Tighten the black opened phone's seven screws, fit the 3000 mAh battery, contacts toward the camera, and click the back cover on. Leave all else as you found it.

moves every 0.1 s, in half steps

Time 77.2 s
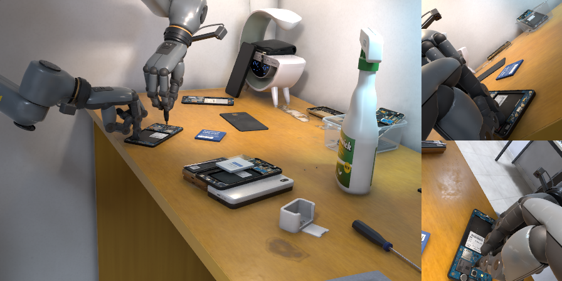C519 R476578537500600500447500415001t517537623i524554624m506555624r486543556e452496488 L461590522542588522423547458000t523456581i523461620m506456575r487460567e341535530

Rt502523490m500486492
Ri499490495
hold
Rt502521492i500491497m500486493
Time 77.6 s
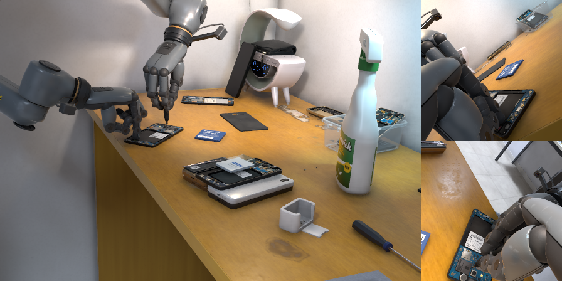C519 R476578537500600500447500415000t517538623i524554624m506555624r486543556e452496488 L461590521542588522422547458000t523456581i523460620m506456575r487460567e341535530

Rt501515495i500494498m500489495
Li500504498
Rt501517494i500492497m500488494
R501502502i500493497
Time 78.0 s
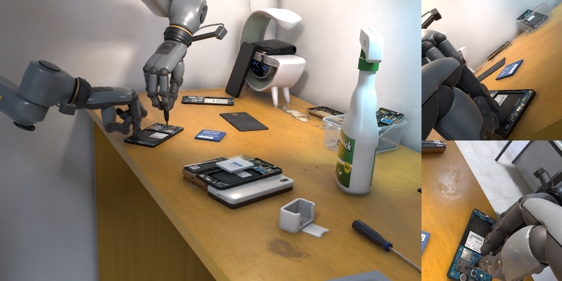C519 R476578537500600500447500415001t517537623i524554624m506555625r486543556e452496488 L461590521542588522422547458000t523456581i523460620m506456575r487460567e341535530

R502494500t502520492i500492497m500487493 Li500503498
R500486500
R499488498
R495496497
